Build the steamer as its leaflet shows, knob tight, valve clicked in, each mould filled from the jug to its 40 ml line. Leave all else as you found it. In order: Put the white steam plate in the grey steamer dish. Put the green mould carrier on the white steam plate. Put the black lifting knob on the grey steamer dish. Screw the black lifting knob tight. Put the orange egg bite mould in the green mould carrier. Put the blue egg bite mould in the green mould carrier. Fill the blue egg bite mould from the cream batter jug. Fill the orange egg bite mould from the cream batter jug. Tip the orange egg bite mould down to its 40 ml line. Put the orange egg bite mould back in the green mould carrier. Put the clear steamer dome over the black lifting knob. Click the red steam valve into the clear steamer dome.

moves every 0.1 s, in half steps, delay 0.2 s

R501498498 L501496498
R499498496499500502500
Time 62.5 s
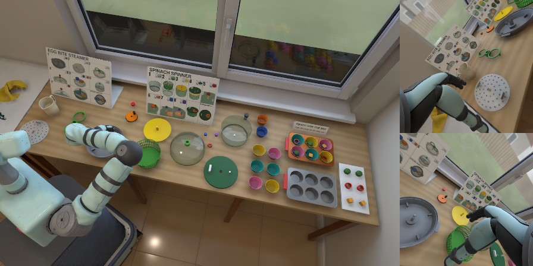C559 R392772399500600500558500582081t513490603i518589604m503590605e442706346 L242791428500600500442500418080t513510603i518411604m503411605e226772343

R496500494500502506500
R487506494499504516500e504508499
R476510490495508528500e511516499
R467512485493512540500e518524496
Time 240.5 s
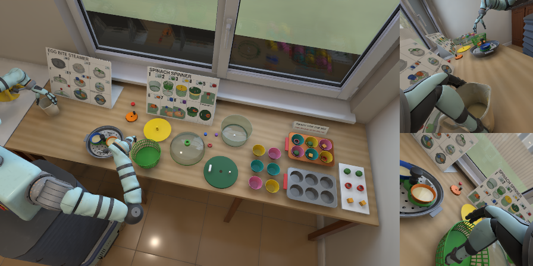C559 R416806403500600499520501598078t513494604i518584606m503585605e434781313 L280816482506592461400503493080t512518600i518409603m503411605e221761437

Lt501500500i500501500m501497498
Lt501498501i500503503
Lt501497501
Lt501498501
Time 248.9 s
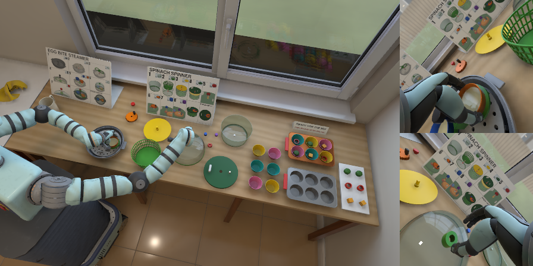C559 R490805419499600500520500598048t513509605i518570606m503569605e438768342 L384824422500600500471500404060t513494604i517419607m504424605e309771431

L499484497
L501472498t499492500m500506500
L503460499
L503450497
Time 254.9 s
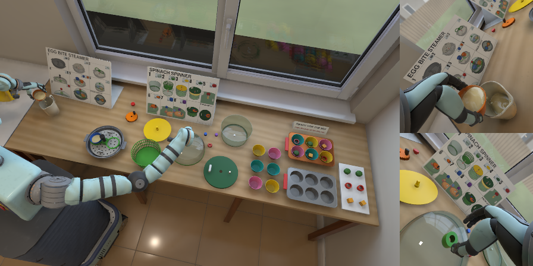C559 R490805419500600500520500598048t513509605i518570606m503569605e438768343 L274801486500600500433500425059t512494605i517420607m504425605e204736423

hold
hold
hold
hold
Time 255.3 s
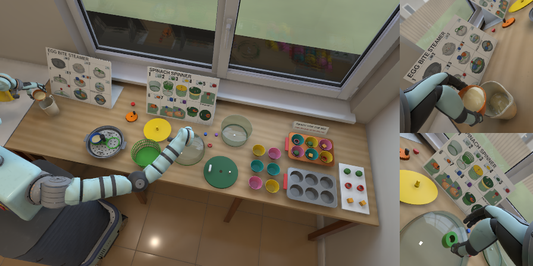C559 R490805419500600500520500598048t513509605i518570606m503569605e438768343 L274801486500600500433500425059t512494605i517420607m504425605e204736423

hold
hold
Lt501491500
hold
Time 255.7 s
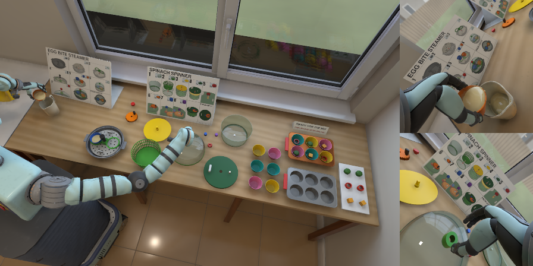C559 R490805419500600500520500598048t513509605i518570606m503569605e438768343 L274801486500600500433500425059t512494605i517420607m504425605e204736423

hold
hold
hold
hold
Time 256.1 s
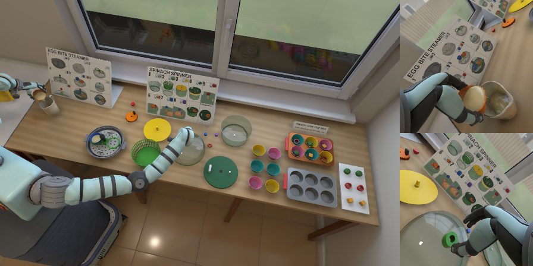C559 R490805419500600500520500598048t513509605i518570606m503569605e438768343 L274801486500600500433500425059t513494605i517419607m504425605e204736423

hold
hold
hold
hold
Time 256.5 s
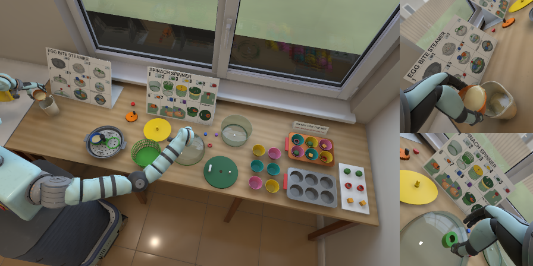C559 R490805419500600500520500598048t513509605i518570606m503569605e438768343 L274801486500600500433500425059t513494605i517419607m504425605e204736423

hold
hold
hold
Lt499492500m500505500
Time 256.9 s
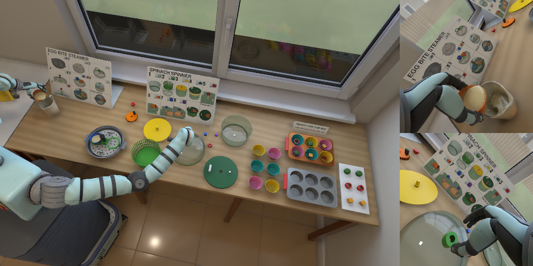C559 R490805419500600500520500598048t513509605i518570606m503569605e438768343 L274801486500600500433500425059t513494605i517419607m504425605e204736423

hold
hold
hold
hold
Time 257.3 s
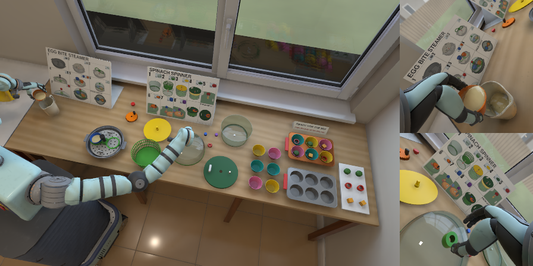C559 R490805419500600500520500598048t513509605i518570606m503569605e438768343 L274801486500600500433500425059t513494605i517419607m504424605e204736423

hold
hold
hold
hold
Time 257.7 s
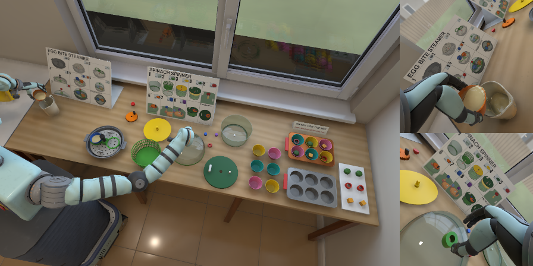C559 R490805419500600500520500598048t513509605i518570606m503569605e438768343 L274801486500600500433500425059t512494605i517419607m504424605e204736423

hold
hold
hold
hold
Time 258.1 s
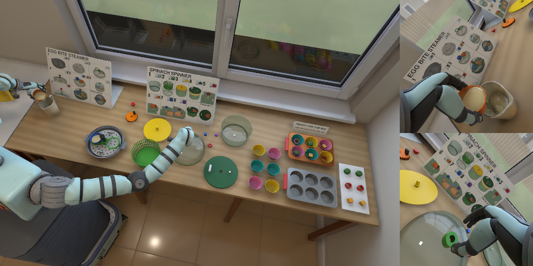C559 R490805419500600500520500598048t513509605i518570606m503569605e438768343 L274801486500600500433500425059t512494605i517419607m503424605e204736423

hold
hold
hold
hold
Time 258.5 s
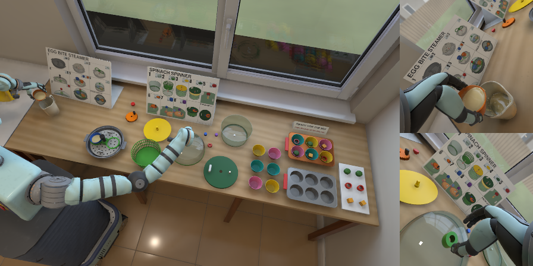C559 R490805419500600500520500598048t513509605i518570606m503569605e438768343 L274801486500600500433500425059t512494605i517419607m503424605e204736423

hold
hold
hold
hold
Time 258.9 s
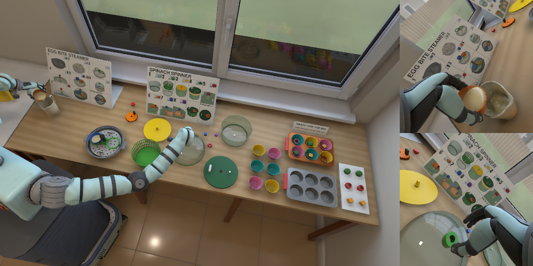C559 R490805419500600500520500598048t513509605i518570606m503569605e438768343 L274801486500600500433500425059t512494605i517419607m503424605e204736423

hold
hold
hold
hold
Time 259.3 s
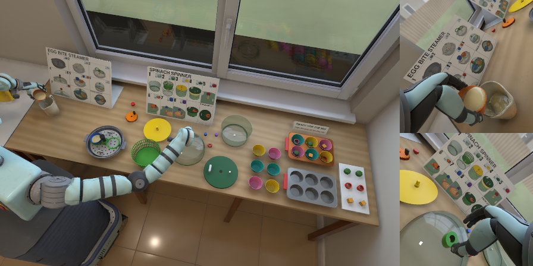C559 R490805419500600500520500598048t513509605i518570606m503569605e438768343 L274801486500600500433500425059t512494605i517419607m503424605e204736423

hold
hold
hold
hold
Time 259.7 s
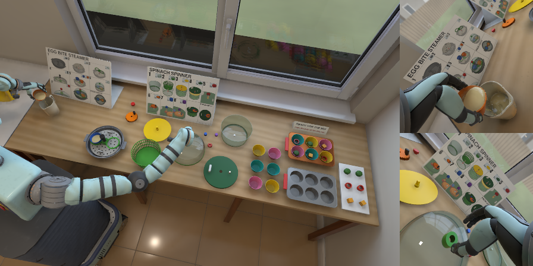C559 R490805419500600500520500598048t513509605i518570606m503569605e438768343 L274801486500600500433500425059t512494605i517419607m503424605e204736423

hold
hold
hold
hold
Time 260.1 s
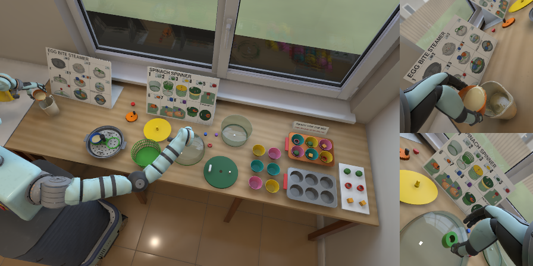C559 R490805419500600500520500598048t513509605i518570606m503569605e438768343 L274801486500600500433500425059t512494605i517419607m503424605e204736423

hold
hold
hold
hold
